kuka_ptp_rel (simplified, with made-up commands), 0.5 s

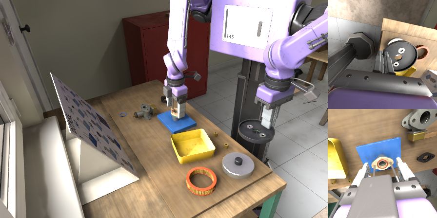R joints 136 -14 19 105 -4 -38 61, 444 -92 82, -3 -8 -100, -27 -96 8, 78. L joints 152 43 17 123 102 64 99, 421 267 176, 0 0 -100, 96 -27 0, 4. Torso joints 761. Base. Camera 1010 465 606, -56 -62 -55, -71 70 -6

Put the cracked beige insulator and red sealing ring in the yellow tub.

R: PTP_REL {A1 -0.17, A2 -0.01, A3 0.02, A4 0.28, A5 -1.01, A6 0.86, A7 0.57}
R: GRIP(37.5)
L: PTP_REL {A1 -0.08, A2 -0.03, A3 0.04, A4 -0.06, A5 0.02, A6 0.00, A7 -0.02}
L: GRIP(0.2)
